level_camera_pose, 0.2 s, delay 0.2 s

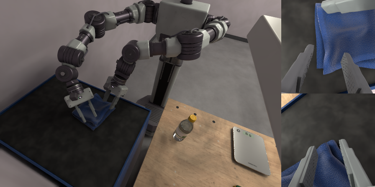R -188 551 296, 43 71 -56, -80 0 -60, 41. L -122 552 386, -39 85 -36, -68 0 74, 52. Camera 613, 7 76 65, 100 -9 0
R453638324543571444420500440041 L469638346461585464432500574052

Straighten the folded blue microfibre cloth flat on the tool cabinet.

R448621325542571444420500440060 L474623350461585464432500574060
